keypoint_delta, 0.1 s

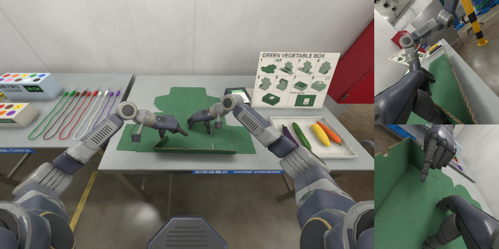R 65 574 448, -1 100 1, -94 -1 34, 88, tips 16 -5 125, 21 98 126, 3 100 125, -12 100 122, -28 100 105. L -54 524 365, 25 97 4, -96 26 -12, 69, tips 15 12 123, 15 -101 125, 6 -43 74, -10 -40 66, -21 -39 59. Base. Head 0 50. Camera 590, 0 77 64, 100 0 0

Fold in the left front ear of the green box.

R501510499498500500506502496t500501500i500500500m501499501r500500500l500500500 L519501480506498502498500482t501499501i500496499m500500500r500500500l500500500 B500500500 E500499
